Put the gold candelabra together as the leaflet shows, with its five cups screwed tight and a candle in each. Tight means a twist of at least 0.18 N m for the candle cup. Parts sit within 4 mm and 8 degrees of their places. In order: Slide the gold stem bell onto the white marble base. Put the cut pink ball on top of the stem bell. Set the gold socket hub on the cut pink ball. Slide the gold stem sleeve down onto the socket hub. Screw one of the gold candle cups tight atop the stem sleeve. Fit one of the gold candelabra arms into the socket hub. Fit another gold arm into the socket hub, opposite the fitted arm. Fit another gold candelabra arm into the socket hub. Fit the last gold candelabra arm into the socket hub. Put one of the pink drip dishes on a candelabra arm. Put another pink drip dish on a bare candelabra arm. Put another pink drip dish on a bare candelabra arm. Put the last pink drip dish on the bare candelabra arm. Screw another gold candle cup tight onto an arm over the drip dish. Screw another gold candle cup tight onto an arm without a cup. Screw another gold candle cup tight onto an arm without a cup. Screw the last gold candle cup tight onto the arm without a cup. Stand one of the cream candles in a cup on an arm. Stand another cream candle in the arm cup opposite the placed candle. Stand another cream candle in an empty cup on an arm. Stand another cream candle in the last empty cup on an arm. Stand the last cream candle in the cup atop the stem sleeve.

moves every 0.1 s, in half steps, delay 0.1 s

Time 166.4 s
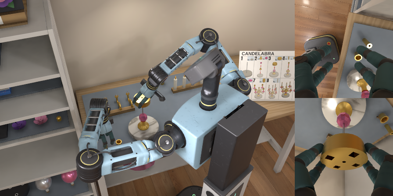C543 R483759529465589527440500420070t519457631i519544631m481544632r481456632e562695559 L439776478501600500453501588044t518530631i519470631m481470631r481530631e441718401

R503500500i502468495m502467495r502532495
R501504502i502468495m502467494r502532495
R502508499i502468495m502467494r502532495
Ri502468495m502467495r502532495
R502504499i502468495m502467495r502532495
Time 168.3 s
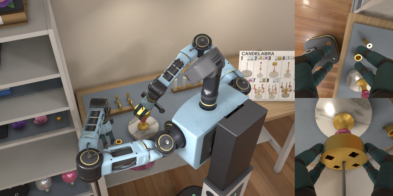C543 R483781529465590526440500420070t519457631i519544631m481544632r481456632e556704561 L439776478501600500453501588044t518530631i519470631m481470631r481530631e441718401

Ri502468495m502467495r502533495
Ri502468495m502467495r502533495
Ri502468495m502467495r502533495
Ri502468495m502467495r502533495
Rt500510500i501484499m501483499r501517499 L502502506t500495500i500505500m500505500r500495500
R503500498500502500500t500499500i500499500m500499500r500499500 L500508520
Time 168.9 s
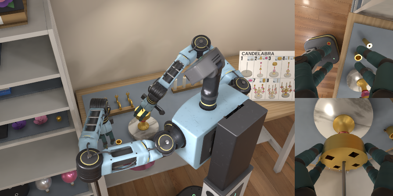C543 R483783529465590526440500420070t519457631i519544631m481544632r481456632e556705561 L439776478501600500453501588044t518530631i519470631m481470631r481530631e441718401

Rt500498500i500502500m500502500r500498500 L497518542500496500500r500495500
R503498500t500496500i500504500m500504500r500496500 L495530566501494502500t500499500i500501500m500501500r500499500
R506490498t500493500i500508500m500508500r500494500 L493538583501490502500t500494499i500509498m500509498r500491498
R514474495t500492500m500508500r500493500 L492542592501490502500t500497500i500503500m500503500r500498500
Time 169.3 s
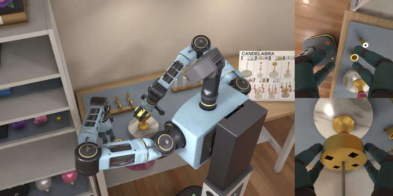C543 R483783528465590526439500420076t519454631i519546631m481546632r481453632e556705561 L438779484501600499452501588035t518526631i519474631m481474631r481525631e438715408

R519454488500498500500t500496500i500505500m500504500r500496500 L493538583501490502500t500493498i500511497m500511497r500489497
R525438483500496500500r500499500 L495530566t500501501i500499501m500498501r500502501
R523420485498488497500 L500518543504496502500
R522404489495478494500m500499499 L501508522
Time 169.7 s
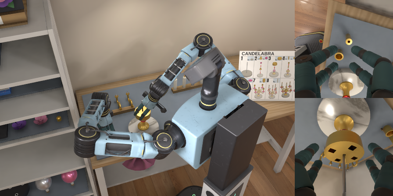C543 R485776527465590526440500420088t519447631i519552632m481553632r481447632e558702561 L437786499501600499447502585023t518520630i519482629m481482629r481518630e436713425

R522402509493466488500e559476518 Li500497501
R529416538492460486500e573490527
R543442573492452483500
R558468606493446480500
